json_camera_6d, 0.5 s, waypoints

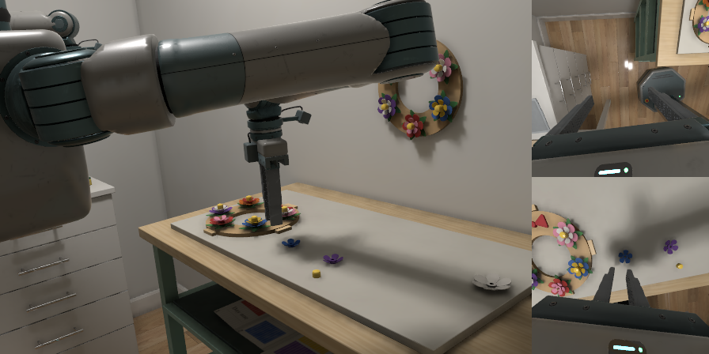R 16 81 1017, 9 97 24, 26 21 -94, 27. L -508 -149 1360, 9 97 23, 67 11 -73, 128. Base. Camera 401, -9 -97 -23
{"right": {"position": [0.016, 0.081, 1.017], "rotation": [0.962, -0.147, 0.231, 0.258, 0.213, -0.942], "gripper": 0.027}, "left": {"position": [-0.508, -0.149, 1.360], "rotation": [0.737, -0.224, 0.638, 0.669, 0.111, -0.734], "gripper": 0.128}, "base": [0.000, 0.000, 0.000]}

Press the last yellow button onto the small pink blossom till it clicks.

{"right": {"position": [0.082, 0.124, 0.876], "rotation": [0.962, -0.148, 0.231, 0.258, 0.203, -0.945], "gripper": 0.027}, "left": {"position": [-0.508, -0.149, 1.359], "rotation": [0.737, -0.223, 0.638, 0.670, 0.112, -0.734], "gripper": 0.128}, "base": [0.000, 0.000, 0.000]}
